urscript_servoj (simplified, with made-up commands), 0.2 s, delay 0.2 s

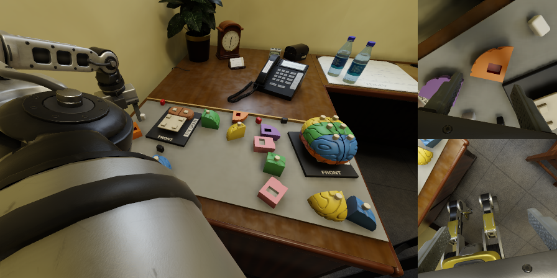R joints 136 48 -98 120 -50 98 -107, 299 -165 1103, 0 0 -100, 0 -100 0, 110. L joints 68 123 -95 98 -81 66 59, 137 623 837, 0 0 -100, 100 -5 0, 69. Torso joints 355. Base. Head 54 45. Camera 87 66 1231, 41 58 -71, 81 -58 0
right: servoj([2.3722, 0.8409, -1.7085, 2.0995, -0.8781, 1.7054, -1.8728])
right: rq_move(0)
left: servoj([1.1904, 2.1525, -1.6560, 1.7108, -1.4116, 1.1440, 1.0380])
left: rq_move(94)
set_torso([0.355])
set_base([0.000, 0.000, 0.0000])
set_head([0.9484, 0.7842])

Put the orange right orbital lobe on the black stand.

right: servoj([2.3732, 0.8393, -1.7078, 2.0967, -0.8767, 1.7070, -1.8733])
left: servoj([1.2168, 2.1323, -1.7039, 1.6953, -1.4276, 1.1198, 1.0408])
